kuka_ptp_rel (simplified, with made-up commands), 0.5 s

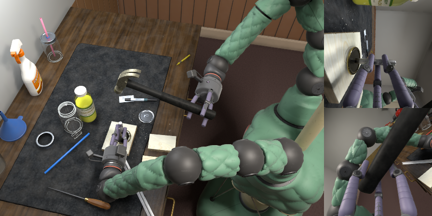R joints -28 16 22 118 98 65 40, 318 224 273, -16 99 0, 97 16 -19, 50. L joints 38 45 7 81 68 84 157, 593 301 83, 42 -91 -3, 46 19 87, 22. Torso joints 50. Camera 142 778 1114, 29 -51 -81, -87 -50 0

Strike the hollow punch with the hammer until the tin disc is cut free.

R: PTP_REL {A1 0.38, A2 0.53, A3 0.81, A4 -0.01, A5 0.26, A6 0.30, A7 -0.10}
R: GRIP(40.0)
L: PTP_REL {A1 0.01, A2 -0.27, A3 0.09, A4 0.31, A5 0.01, A6 -0.04, A7 -0.21}
L: GRIP(0.0)
